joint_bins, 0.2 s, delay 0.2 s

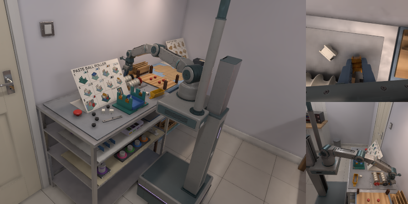R joints 19 79 12 39 -7 53 -26, 787 -181 41, 20 4 -98, 21 -98 0, 19. Torso joints 595. Base. Camera -427 1211 804, 47 -74 -48, -80 -58 12

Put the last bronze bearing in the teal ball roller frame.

128 127 128 129 128 128 128 0 128 128 128 128
